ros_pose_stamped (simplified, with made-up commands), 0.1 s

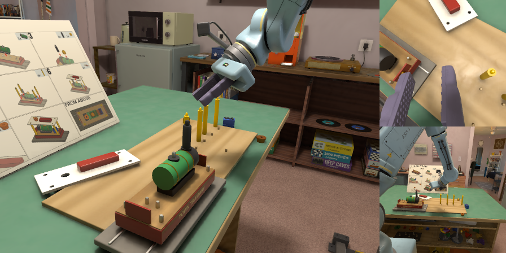R 546 -146 156, 55 53 -65, 70 -72 0, 31. Camera 326 352 295, 40 -84 -36, -89 -45 4
pose: {position: {x: 0.5460, y: -0.1463, z: 0.1559}, orientation: {x: -0.841, y: -0.341, z: -0.390, w: 0.158}}
gripper: {position: 0.0314}

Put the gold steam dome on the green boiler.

pose: {position: {x: 0.5709, y: -0.1906, z: 0.1475}, orientation: {x: -0.858, y: -0.348, z: -0.351, w: 0.142}}
